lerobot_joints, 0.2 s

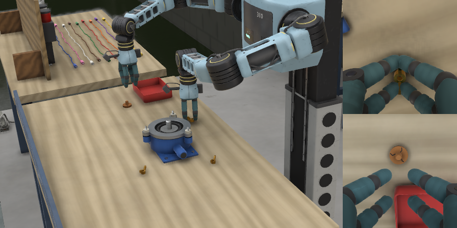R joints 90 67 -100 97 -91 80 -58, 478 -354 99, 0 0 -100, -3 -100 0, 17, tips 19 -17 131, 19 17 131, -19 17 131, -19 -17 131. L joints 74 -2 -100 91 -106 81 -16, 335 -102 24, 0 0 -100, -36 -93 0, 0, tips 19 4 130, 19 -6 130, -19 -7 130, -19 7 130. Torso joints 730. Base. Camera 1001 1622 907, -30 -86 -42, -93 35 -6
{"right_j1.pos": 89.9, "right_j2.pos": 67.4, "right_j3.pos": -99.6, "right_j4.pos": 97.3, "right_j5.pos": -91.4, "right_j6.pos": 80.3, "right_j7.pos": -58.3, "right_grip.pos": 15, "right_thumb_x.pos": 18.6, "right_thumb_y.pos": -16.6, "right_thumb_z.pos": 131.4, "right_index_x.pos": 18.6, "right_index_y.pos": 16.7, "right_index_z.pos": 131.0, "right_middle_x.pos": -18.6, "right_middle_y.pos": 17.3, "right_middle_z.pos": 131.0, "right_ring_x.pos": -18.6, "right_ring_y.pos": -16.9, "right_ring_z.pos": 131.3, "left_j1.pos": 74.2, "left_j2.pos": -1.7, "left_j3.pos": -99.7, "left_j4.pos": 90.9, "left_j5.pos": -106.4, "left_j6.pos": 81.3, "left_j7.pos": -16.0, "left_grip.pos": 0, "left_thumb_x.pos": 18.6, "left_thumb_y.pos": 3.6, "left_thumb_z.pos": 129.7, "left_index_x.pos": 18.6, "left_index_y.pos": -5.6, "left_index_z.pos": 130.4, "left_middle_x.pos": -18.6, "left_middle_y.pos": -6.7, "left_middle_z.pos": 130.3, "left_ring_x.pos": -18.6, "left_ring_y.pos": 6.6, "left_ring_z.pos": 130.0, "t1.pos": 729.6, "forward.pos": 0.0, "left.pos": 0.0, "turn_left.pos": 0.0}

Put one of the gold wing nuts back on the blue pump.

{"right_j1.pos": 89.9, "right_j2.pos": 67.4, "right_j3.pos": -99.6, "right_j4.pos": 97.4, "right_j5.pos": -91.5, "right_j6.pos": 80.3, "right_j7.pos": -58.3, "right_grip.pos": 16, "right_thumb_x.pos": 18.6, "right_thumb_y.pos": -16.5, "right_thumb_z.pos": 131.5, "right_index_x.pos": 18.6, "right_index_y.pos": 16.5, "right_index_z.pos": 131.0, "right_middle_x.pos": -18.6, "right_middle_y.pos": 17.0, "right_middle_z.pos": 131.0, "right_ring_x.pos": -18.6, "right_ring_y.pos": -17.7, "right_ring_z.pos": 131.3, "left_j1.pos": 75.7, "left_j2.pos": -1.1, "left_j3.pos": -96.4, "left_j4.pos": 92.9, "left_j5.pos": -104.8, "left_j6.pos": 84.9, "left_j7.pos": -2.3, "left_grip.pos": 0, "left_thumb_x.pos": 18.6, "left_thumb_y.pos": -23.3, "left_thumb_z.pos": 109.8, "left_index_x.pos": 18.6, "left_index_y.pos": 33.9, "left_index_z.pos": 95.8, "left_middle_x.pos": -18.6, "left_middle_y.pos": 32.6, "left_middle_z.pos": 96.9, "left_ring_x.pos": -18.6, "left_ring_y.pos": -31.5, "left_ring_z.pos": 96.7, "t1.pos": 729.7, "forward.pos": 0.0, "left.pos": 0.0, "turn_left.pos": 0.0}
